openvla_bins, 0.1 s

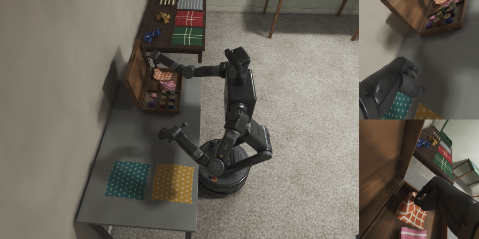R -201 -461 2170, -2 62 78, 3 -78 62, 0, tips 15 40 125, 16 53 126, 7 45 63, -10 43 56, -22 42 51. L -84 131 1665, 1 62 78, 66 59 -47, 22, tips 15 -21 125, 15 -72 126, 7 -44 74, -10 -40 66, -21 -39 59. Base. Camera 2336, -2 -62 -78

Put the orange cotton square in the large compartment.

127 130 131 128 128 128 0 128 128 128 128 128 128 128 128 128 128 128 128 128 128 128 128 128 128 128 128 128 58 128 128 128 128 128 128 128 128 128 128 128 128 128 128 128 128 128 128
